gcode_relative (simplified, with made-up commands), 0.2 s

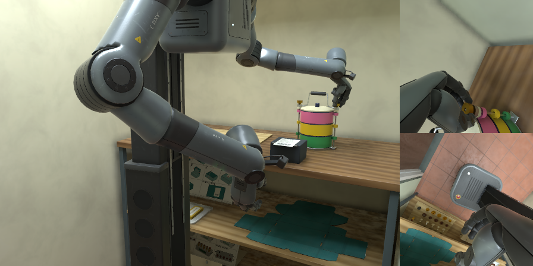R 190 -5 886, 14 92 -36, -29 -31 -91, 35, tips 17 21 124, 26 72 125, 6 73 124, -15 73 121. L 381 717 1046, -26 15 -95, -52 -85 1, 16, tips 17 -32 123, 25 -65 125, 6 -65 124, -13 -40 62. Base. Camera 356 -884 1244, -35 91 -21, 93 36 -1

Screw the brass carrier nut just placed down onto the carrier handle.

T1 G91 G1 X0.0 Y0.0 Z0.0 A0.0 B0.0 C0.0 S34.6
T2 G91 G1 X-1.4 Y1.1 Z-0.3 A-0.3 B-0.1 C-19.9 S1.9
T2 M100 (thumb) 0.5 1.7 0.8
T2 M100 (ring) -0.1 0.0 -2.3
